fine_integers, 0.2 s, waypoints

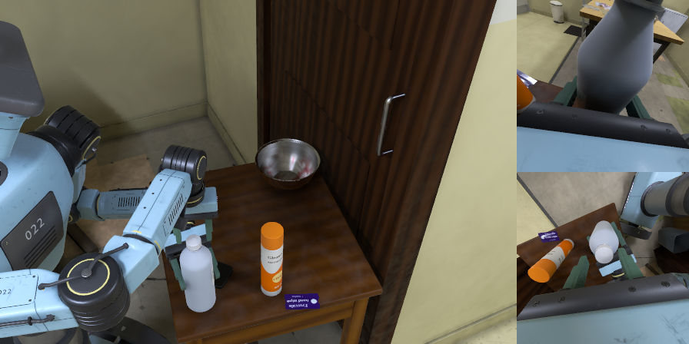R 308 212 939, -1 0 -100, -87 -49 1, 54. L 313 205 794, 66 -66 -35, -71 -70 0, 72. Camera 727 -443 1818, -28 69 -67, 93 37 -1
30846,21171,93855,27050,-15898,-81,5413,31294,20482,79402,20987,-8726,14567,7246

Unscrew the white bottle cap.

30845,21170,92355,26936,-16112,-68,5413,31283,20486,79450,20980,-8725,14574,6569
